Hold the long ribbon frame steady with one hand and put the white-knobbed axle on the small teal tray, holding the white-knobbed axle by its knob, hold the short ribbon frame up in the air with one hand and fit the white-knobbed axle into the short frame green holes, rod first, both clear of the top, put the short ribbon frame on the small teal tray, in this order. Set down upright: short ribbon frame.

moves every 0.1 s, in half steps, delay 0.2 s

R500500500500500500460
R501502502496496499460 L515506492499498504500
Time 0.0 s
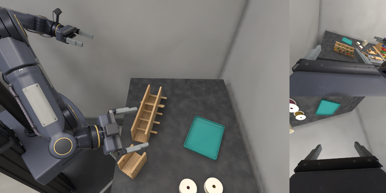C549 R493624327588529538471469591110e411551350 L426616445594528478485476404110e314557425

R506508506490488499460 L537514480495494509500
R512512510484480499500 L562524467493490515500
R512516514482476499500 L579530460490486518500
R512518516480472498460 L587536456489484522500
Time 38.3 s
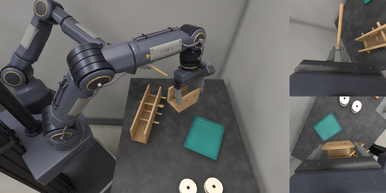C549 R539630363510598481417497445099e465567334 L503637420577554534460582460016e396577441

R510490509500502500500 L521470473516512488500
L523478467511508491500
L519488466508504494500
L513494473
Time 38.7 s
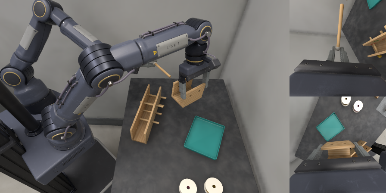C549 R543628366509598480415497447099e469570338 L508630414585542533465590476016e397576437

L507498485
hold
hold
hold
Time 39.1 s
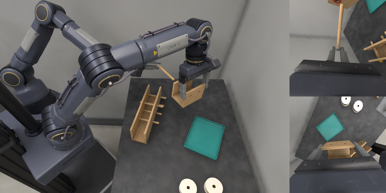C549 R543628365509598480415497447099e469571338 L511629410586539533466592479016e401578433

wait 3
L502500488498502499500
L509502478
L510502476
L508500481501500498500
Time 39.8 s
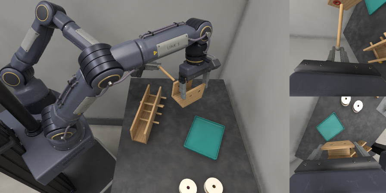C549 R543628366509598480415497447099e469571338 L512629408586540532466591478016e401578432

L504498487
L504498489
L504498487
L504498489
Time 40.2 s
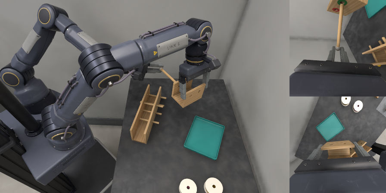C549 R543628365509598480415497447099e469571338 L514630404586539532466592478016e404580429

L502498492
hold
hold
L496498501
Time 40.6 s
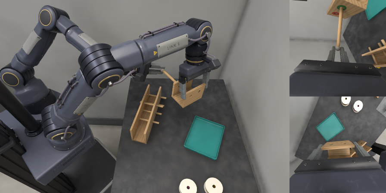C549 R543628365509598480415497447099e469571338 L516630402586539532466592478016e405581428

L497498497
L507498485
L516498469
L520498462
L517498464
L514498467
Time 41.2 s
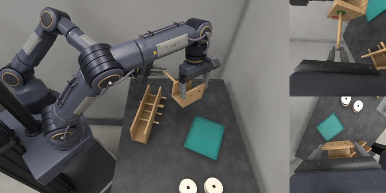C549 R543628365509598480415497447099e469571338 L518630398586539532466592478016e408583423

L512498474498500499500
L507496485
hold
hold
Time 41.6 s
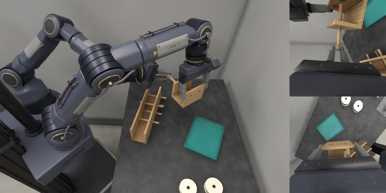C549 R543628365509598480415497447099e469570338 L522630392586539532466591478016e411586419

L496498501
hold
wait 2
L499496498502500501500
L500494492504500501500
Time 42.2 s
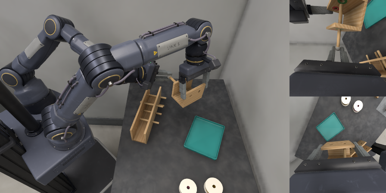C549 R543628365509598480415497447099e469571338 L522630391586539532466591477016e411586419

L503496490
L503496490
L503498490
L503498490
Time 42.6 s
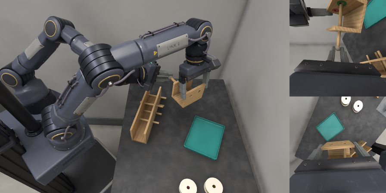C549 R543628365509598480415497447099e469571338 L523630390586540532466592479016e411587417

L500498494
hold
hold
L504498487
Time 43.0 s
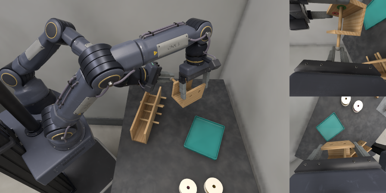C549 R543628365509598480415497447099e469571338 L524630388586540532466592479016e412588415

L512498474
L514498469
L510498474
L508498480
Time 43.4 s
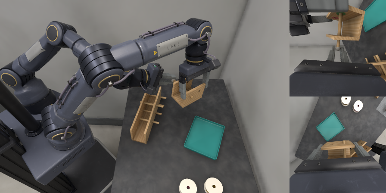C549 R543628365509598480415497447099e469570338 L526630385586540532466592479016e414590413

L505498485
L504498489
L501498490
L500498494
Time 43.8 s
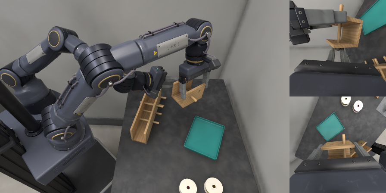C549 R543628365509598480415497447099e469570338 L529630381586540532466592479016e415593408

hold
R495496503
hold
L497498497502500501518
hold
L497498497500502500500
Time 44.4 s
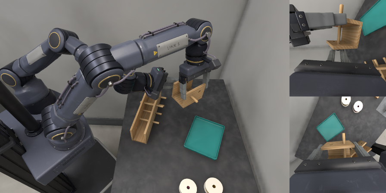C549 R543628365509597480415497447099e469570338 L529630380586539532466592479016e416593407

hold
hold
hold
L495498503
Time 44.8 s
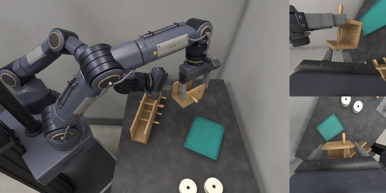C549 R543628365509598480415497447099e469570338 L529630380586540532466592479034e416593407

L484498518
L468496536
L449490545
L433484542
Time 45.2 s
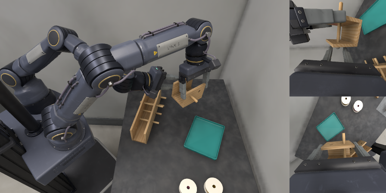C549 R543628366509598480415497447099e469570338 L527630382586539532466592479034e415592409

L416478541
L410476539e446448554
L415476537
R501500498 L425480531
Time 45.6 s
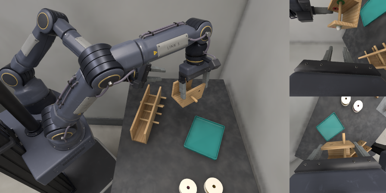C549 R543628366509598480415497447099e469570338 L512626391586539532466592480034e406580420

R516514490502492501500 L438482525
R534530479504484501500 L450486520
R553544470508478502500 L460488515
R564552463508474502500 L469492511
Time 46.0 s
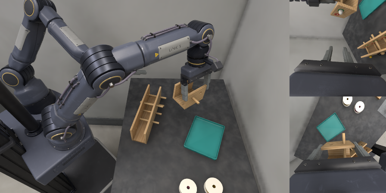C549 R546631364509598481417497444099e470571338 L497622398586539532466592480034e395571429

R569560460508472502500 L483494507
R569566460508470502500
R559574466506474502500
R549580471502478499500
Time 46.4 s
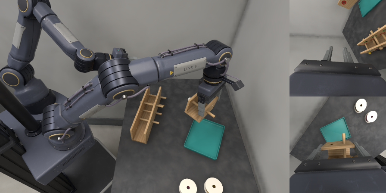C549 R560643356509599489430498429099e479580336 L492621400586539532466592479034e389568432

R533584481499486496500
R519588487498492493500e521534487
R508582494496496493500e514524490
R503570497496500493500e511520497
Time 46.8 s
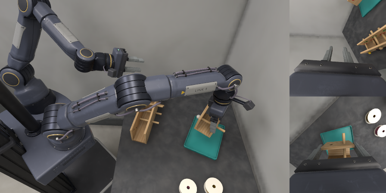C549 R570662350512599491441500419099e488592335 L492621400586540532466592479034e389568432

R498554499495500494500e508516500
R496540499497500497500e508514502
R498528499499500498500
R498520499
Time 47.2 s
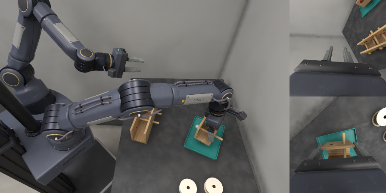C549 R571677350516598488442500419099e490596334 L492621400586540532466592479034e389568432

R496516499
R496514501500500500511
R498506501
hold
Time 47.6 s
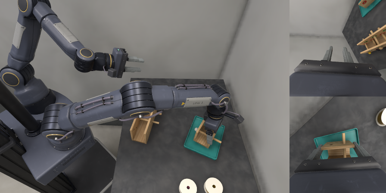C549 R571682350517598488442500419099e491598334 L492621400586540532466592479034e389568432

hold
hold
R496498499
hold
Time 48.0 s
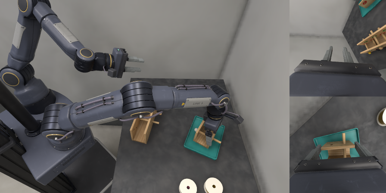C549 R572683350517598488442500419110e491599334 L492621400586540532466592479034e389568432

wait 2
R493476502
R490456505
R488444507
R484444505
